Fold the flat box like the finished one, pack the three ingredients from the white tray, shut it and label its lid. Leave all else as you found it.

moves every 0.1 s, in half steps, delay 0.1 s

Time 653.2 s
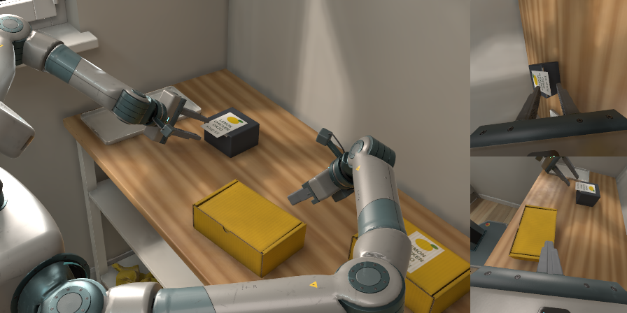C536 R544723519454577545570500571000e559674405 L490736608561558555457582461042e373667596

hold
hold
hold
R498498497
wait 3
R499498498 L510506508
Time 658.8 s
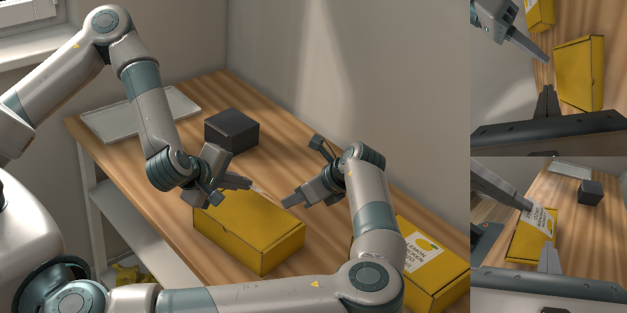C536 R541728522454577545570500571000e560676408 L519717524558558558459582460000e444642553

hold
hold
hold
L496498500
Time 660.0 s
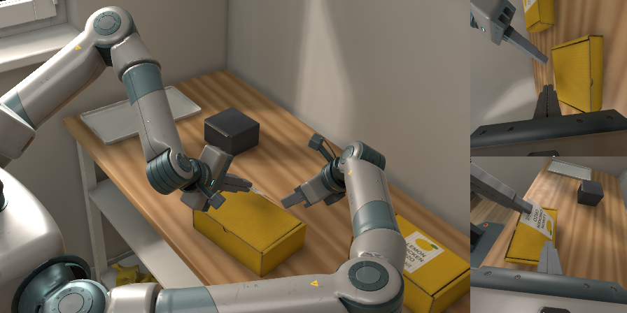C536 R541728523454577545570500571000e560676408 L519717524557558559459582459000e445642553

L496526500
L495534499
L492532495
L487530489
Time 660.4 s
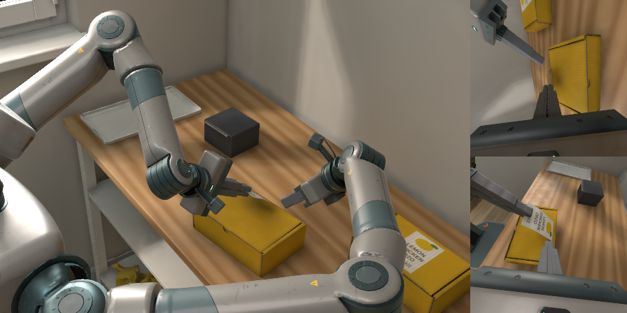C536 R541728523454577545570500571000e560676408 L519721524557558559459582459000e446645553

R492500502 L481532483
R476504519 L477534481
R456512540 L480536482
R431520564 L482534485e518520492
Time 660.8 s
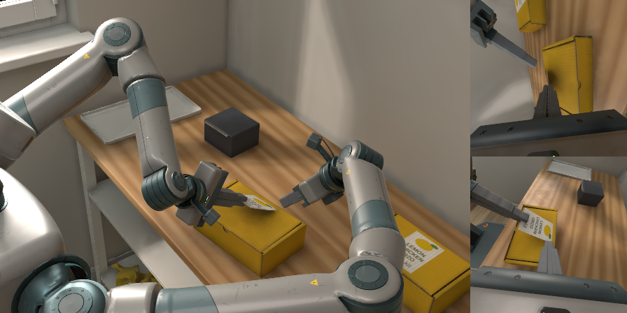C536 R540728524454576545570500571000e560676408 L516727522557558559459582459000e449648552

R420528573 L484536489e518522492
R433542560 L487534489e518522492
R457552537 L488532491e516524495
R481554516 L493526492e512522497
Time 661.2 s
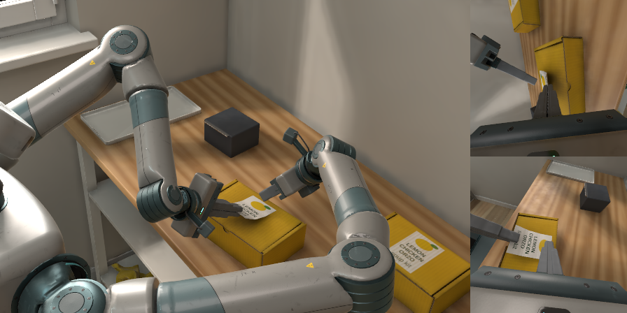C536 R529734535454577545570500571000e559677418 L514733520557558559459582459000e452651550

R492548502 L495520496500500500516e509518499
R496530500 L498506501
L502494503
hold
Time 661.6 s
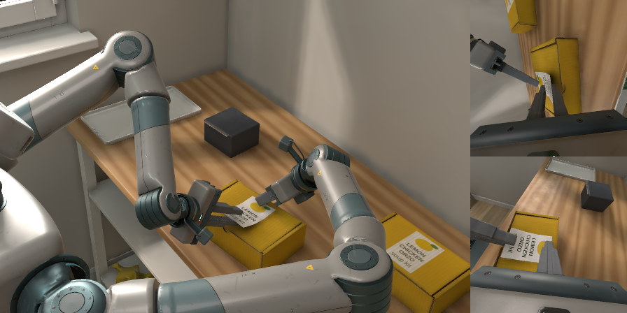C536 R527738536454576546570499571000e559680420 L514736519557557559460582459016e454654549

L501492506
L495492499
L488486491
L479478480
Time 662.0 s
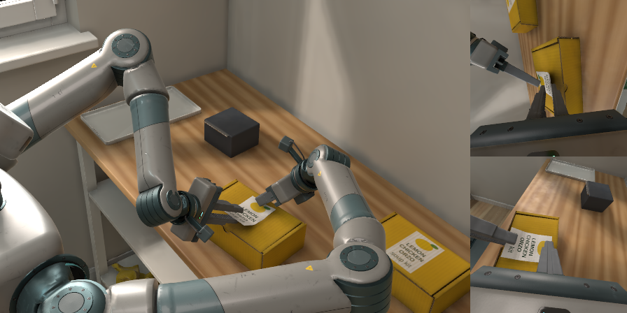C536 R527738536454576546570499571000e559680420 L514734519557557559459582459017e453653550

L474474476499500498484
L486482488
L504498507
L516520519
